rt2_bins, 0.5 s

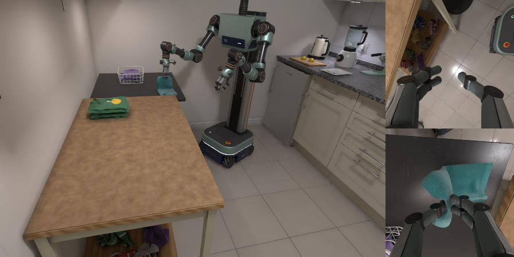R 582 -276 70, 9 4 -100, 40 91 7, 3, tips 0 -12 145, 12 8 147, -12 8 147. L 519 255 117, 27 -14 -95, -96 0 -27, 31, tips 0 24 145, 12 -24 146, -12 -23 146. Base. Camera 1629 1168 632, -60 -62 -50, -74 67 5

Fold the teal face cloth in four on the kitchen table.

0 139 153 123 110 136 128 255 128 128 128 128 128 128 128 128 128 128 128 128 128 128 128 194 128 128 128 128 128 128 128 128 128 128 128 128
